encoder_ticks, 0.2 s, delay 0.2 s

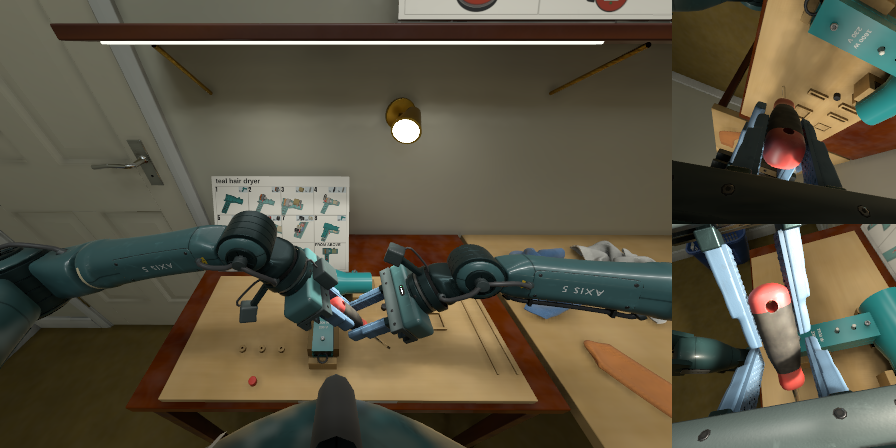R joints 78 57 -95 131 -85 36 -26, 327 -36 908, 0 77 -64, 100 0 0, 42. L joints 72 38 -77 128 -99 64 8, 327 -12 929, 0 -59 -81, 98 15 -11, 31. Torso joints 349. Base. Head 0 38. Camera 116 0 1289, 79 0 -61, 0 -100 0
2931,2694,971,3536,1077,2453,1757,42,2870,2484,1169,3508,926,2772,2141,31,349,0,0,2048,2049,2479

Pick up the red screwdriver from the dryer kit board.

2955,2800,1027,3559,1222,2520,1644,42,2920,2458,1171,3498,957,2841,2281,0,349,0,0,2048,2049,2480
